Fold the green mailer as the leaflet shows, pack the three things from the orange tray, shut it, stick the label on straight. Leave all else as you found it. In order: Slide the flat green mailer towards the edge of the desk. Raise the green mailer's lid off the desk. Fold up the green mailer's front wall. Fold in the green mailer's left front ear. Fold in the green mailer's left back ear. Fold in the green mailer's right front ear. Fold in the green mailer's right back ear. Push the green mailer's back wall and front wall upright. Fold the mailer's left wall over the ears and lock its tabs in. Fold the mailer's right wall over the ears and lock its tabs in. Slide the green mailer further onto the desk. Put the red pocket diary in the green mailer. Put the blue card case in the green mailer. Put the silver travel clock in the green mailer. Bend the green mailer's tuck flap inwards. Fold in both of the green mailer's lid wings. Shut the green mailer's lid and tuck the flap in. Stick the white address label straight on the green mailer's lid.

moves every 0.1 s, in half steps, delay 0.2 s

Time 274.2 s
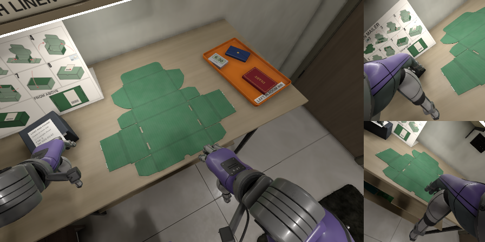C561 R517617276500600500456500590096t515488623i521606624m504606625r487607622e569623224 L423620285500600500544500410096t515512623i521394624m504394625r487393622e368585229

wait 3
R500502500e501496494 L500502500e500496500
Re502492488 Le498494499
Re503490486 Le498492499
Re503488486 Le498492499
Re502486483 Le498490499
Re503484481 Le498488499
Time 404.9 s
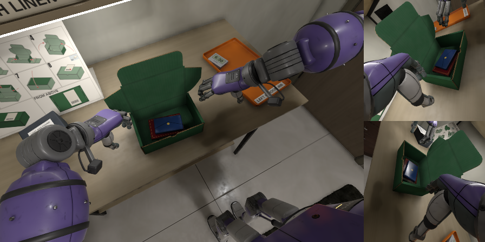C561 R530622339504598521401501515096t516486622i521608623m504609624r487610620e621564350 L451623307503600508462509408051t515486624i521420625m504421625r488420621e463581213

R559508572505532498500e548494491
R529510583504528497500
R502512596504526497500
R483512606504526497500
R475512609505524498500
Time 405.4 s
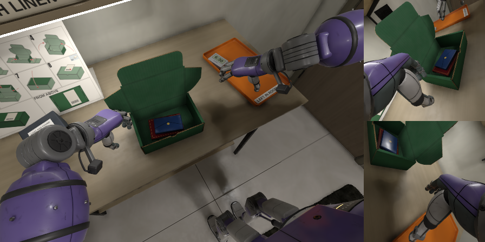C561 R545624358512597522409501542096t516486622i521608623m504609624r487610620e636563348 L451623307503600508462509408051t515486624i521420625m504421625r488420621e463581213

R472512609505522498500e446500508
R473512608505522498500e442500508
R472510609504524500500e435504504
R469510610504524500500e428508500
R469510610504522500500e417508495
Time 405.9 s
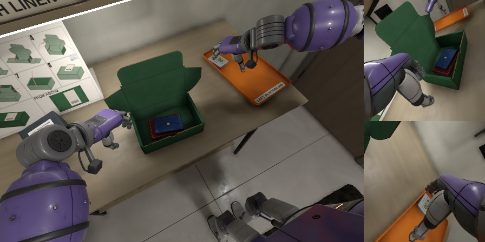C561 R540627387519596522421502561096t516486622i521608623m504609624r487610620e624564349 L451623307503600508462508408051t515486624i521420625m504421625r488420621e463581213

R477510583504518500500e431508493
R488504544
hold
hold
hold
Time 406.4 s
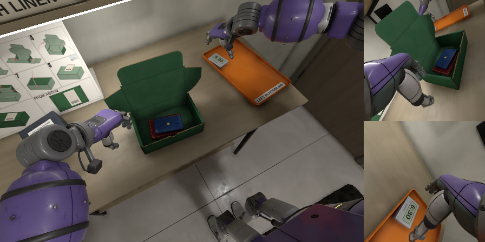C561 R535629406522595521431501572096t516486622i521608623m504609624r487610620e608565349 L451623307503600508462509408051t515486624i521420625m504421625r488420621e463581213

hold
hold
R497500501
hold
hold
hold
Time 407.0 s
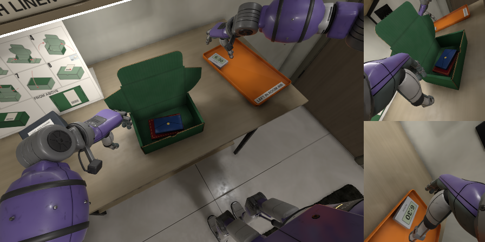C561 R534629406522595521430500572096t516486622i521608623m504609624r487610620e608565349 L451623307503600508462509408051t515486624i521420625m504421625r488420621e462581213

R500514500t499504502i500494502m500494501r500494501
R498528499t499510503m500489501r500489501
R498538499
R498536499500502500500t500502501i500495501
R498536499t500502500i500495500
R500536500t500503501i500498501
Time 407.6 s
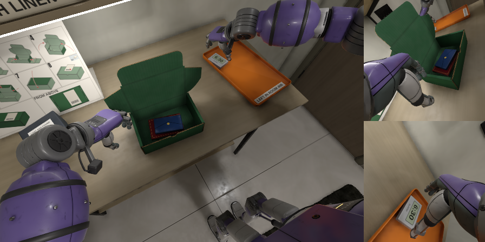C561 R534634406522595521430500572093t515493624i521603625m504599625r487600621e606568348 L451623307503600508462509408051t515486624i521420625m504421625r488420621e463581213

R500536500t500511502i500497501m500498500
R500532500t500501500i500499500m500499500
R498522499t500505501i500495500m500498500
Rt500510501i500493500m500496500
Rt500497499i500501499m500501500
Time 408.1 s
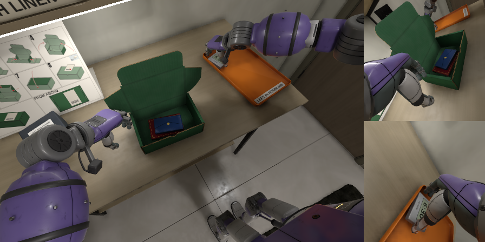C561 R534643406522595521431500572082t515500626i521597626m504597625r487599621e604573346 L451623307503600508462509408051t515486624i521420625m504421625r488420621e463581213

hold
Rt500491498i500505499
Rt500496499
R503500499
hold
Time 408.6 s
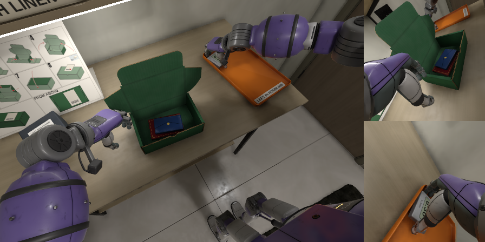C561 R534644406522595521431500572085t515497625i521597625m504597625r487599621e603574345 L451623307503600508462509408051t515486624i521420625m504421625r488420621e463581213

hold
hold
Rt500506500i500493500m500494500r500494500
R500498500t500512500i500488500m500489500r500488500
Rt500509500i500492500m500493500r500493500
Rt500506500m500498500r500493500
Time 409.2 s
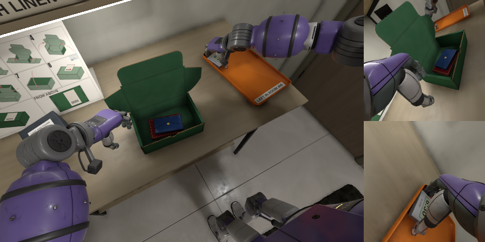C561 R534644406522595521431500572085t515497624i521597625m504596625r487598621e603574346 L451623307503600508462509408051t515486624i521420625m504421625r488420621e463581213

R500500500t501513501i500494501m500498500
Rt501521500i500489501m500495500
R500490500
R500472500t500519499i500486500m500492499r500498500
R500450500e512470511
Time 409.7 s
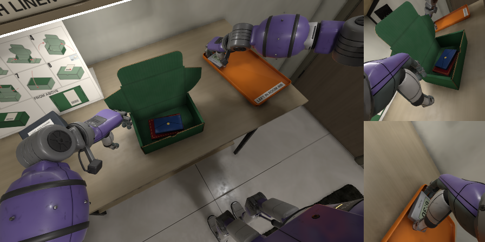C561 R534644406522595521431500572070t515505625i521590626m504591625r487587621e604574346 L451623307503600508462509408051t515486624i521420625m504421625r488420621e463581213

R500436500e513462514
R500444500
R502472501
hold
R500500500
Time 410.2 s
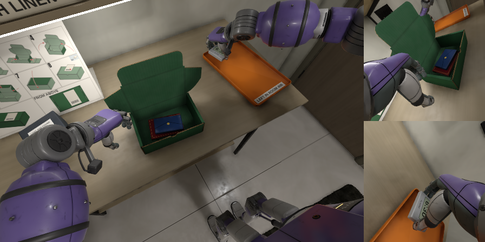C561 R534632406522595521431500572070t515505625i521589626m504590625r487585621e607567348 L451623307503600508462509408051t515486624i521420625m504421625r488420621e463581213

hold
R504496475500498500500
R514490435500496500500
R523486404500494500500
R528484391500494500500e563490506
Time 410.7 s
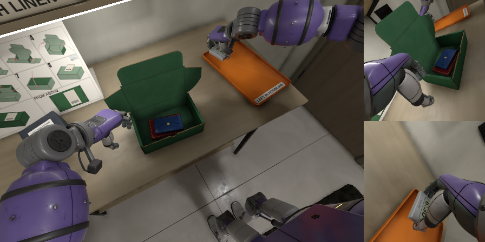C561 R535631403522595521430500572070t515505625i521589626m504590625r487585621e608567348 L451623307503600508462509408051t515486624i521420625m504421625r488420621e463581213

R527484392498494499500
R526484394498494499500
R525484391498494499500
R525484391498494499500e526498498
R520486393498494499500e513498498
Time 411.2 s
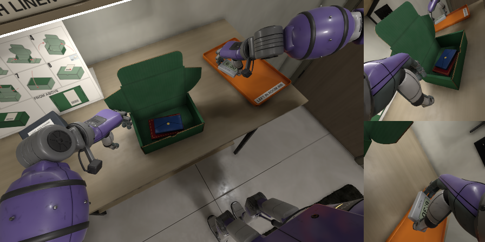C561 R541627376520595523426499568070t515505625i521589626m504590625r487585621e623565349 L451623307503600508462509408051t515486624i521420625m504421625r488420621e462581213

R512486400499494497500t502520499i499487500m500493500e498500499
R489488409499494497500e472506501
R460490421498492499500e442508503
R432492431500492500500e416510501
R414492439500492500500e402508494
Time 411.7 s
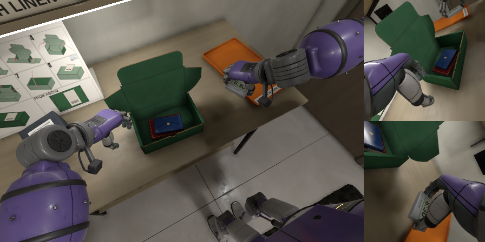C561 R543623350519595524423500563070t515505625i521590626m504590625r487585621e625566349 L451623307503600508462509408051t515486624i521420625m504421625r488420621e463581213

R406492446500492500500e396506486
R401494448498490499500e396506479
R402494455498492499500e402504476
R400490463500492500500e406498469
R396490470t500519499e407496462
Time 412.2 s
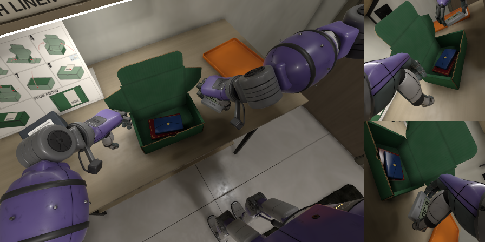C561 R520621335518595525418501557070t516505625i521590626m504590625r487585621e600568346 L451623307503600508462508408051t515486624i521420625m504421625r488420621e463581213

R395490477501496503500e413494459
R399496481501496503500
R406506482
R423522487499496502500
R444544491e463538454
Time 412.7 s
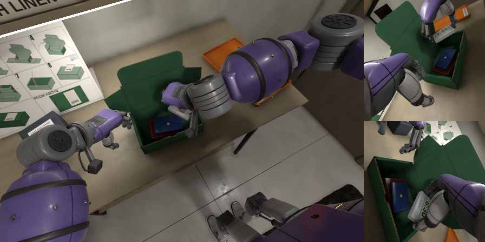C561 R493619328517595526416501554070t515505625i521590626m504590625r487585621e576567336 L451623307503600508462508408051t515486624i521420625m504421625r488420621e462581213

R466558496e479546462
R482562500502500501500e491544470
R493558501e499546477
R497544501e504540484
R500530500
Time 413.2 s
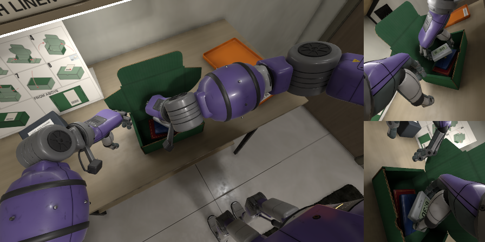C561 R482632326517595526415501553070t515505625i521590626m504590625r487585621e566575325 L451623307503600508462508408051t515486624i521420625m504421625r488420621e463581213

R500514500
Rt499520499
hold
hold
Rt500510500i500494500m500496500
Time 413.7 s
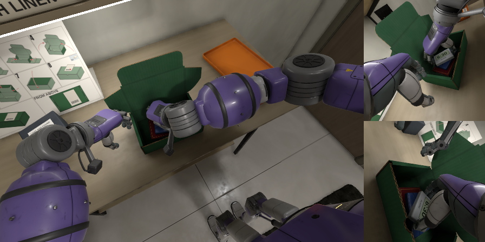C561 R482637326517595526415500553070t515505625i521590626m504590625r487585621e566581323 L451623307503600508462509408051t515486624i521420625m504421625r488420621e462581213

Rt501500500i500500501m500499500
Rt501499500i500501500m500501500r500501500
Rt501499500i500502500m500502500r500502500
Rt500498500i500502500m500502500r500503500
Rt500498500i500503500m500503500r500504500
